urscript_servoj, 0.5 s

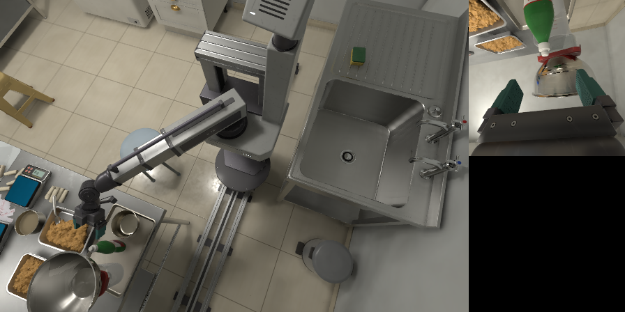R joints 37 99 98 38 -50 -51, 674 -357 1063, 80 0 -60, 0 100 0, 94. Torso joints 704. Base. Camera 440 260 1997, -26 -18 -95, -36 93 -8
servoj([0.6415, 0.099, 0.098, 0.6684, -0.8795, -0.8913])
rq_move(0)
set_torso([0.704])
set_base([0.000, 0.000, 0.0000])

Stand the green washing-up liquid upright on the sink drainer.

set_torso([0.645])
